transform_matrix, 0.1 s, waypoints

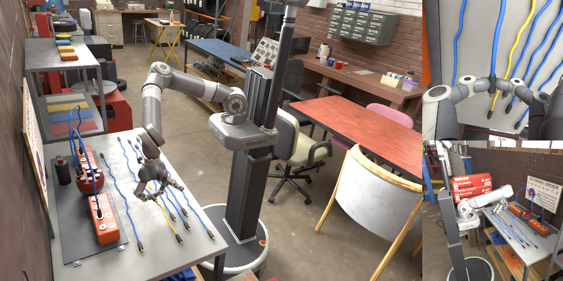R 554 261 77, 3 4 -100, -96 -28 -4, 7, tips 0 -17 157, 30 126 156, 0 14 159, -30 125 156. Base. Camera 764 1181 904, -39 -77 -50, -91 41 7
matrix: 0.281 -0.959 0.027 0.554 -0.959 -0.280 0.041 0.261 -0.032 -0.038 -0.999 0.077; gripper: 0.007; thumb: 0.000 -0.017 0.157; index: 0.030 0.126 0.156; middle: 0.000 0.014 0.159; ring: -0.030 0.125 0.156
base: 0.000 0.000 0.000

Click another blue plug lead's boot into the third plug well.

matrix: 0.487 -0.836 0.252 0.571 -0.858 -0.512 -0.041 0.249 0.163 -0.196 -0.967 0.118; gripper: 0.000; thumb: 0.000 -0.004 0.149; index: 0.030 0.128 0.154; middle: 0.000 -0.010 0.144; ring: -0.030 0.127 0.155
base: 0.000 0.000 0.001
